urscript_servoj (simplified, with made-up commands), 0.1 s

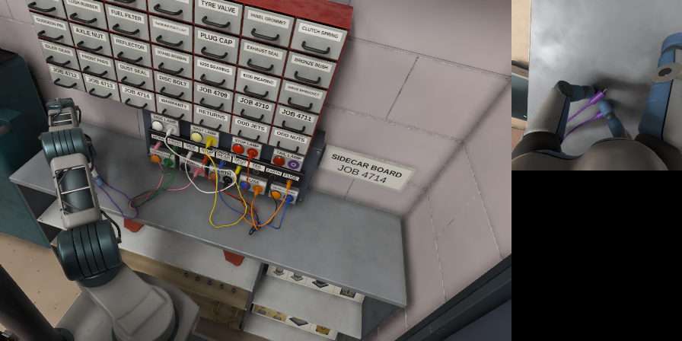R joints -71 26 61 51 0 68 68, 483 533 717, 0 0 -100, 92 -38 0, 18, tips 0 -19 157, 124 0 138, 0 19 157, -124 0 138. Torso joints 442. Base. Camera -172 -232 1644, 70 12 -70, 31 -94 14
servoj([-1.2382, 0.4452, 1.0605, 0.8883, -0.0027, 1.1877, 1.1873])
rq_move(226)
set_thumb([0.000, -0.019, 0.157])
set_index([0.124, 0.000, 0.138])
set_middle([0.000, 0.019, 0.157])
set_ring([-0.124, 0.000, 0.138])
set_torso([0.442])
set_base([0.000, 0.000, 0.0000])

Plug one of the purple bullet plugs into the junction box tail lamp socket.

servoj([-1.2343, 0.4395, 1.0710, 0.8820, -0.0005, 1.1888, 1.1882])
rq_move(227)
set_thumb([0.000, -0.017, 0.158])
set_middle([0.000, 0.017, 0.158])
set_ring([-0.125, 0.000, 0.138])
set_base([0.000, 0.000, -0.0002])
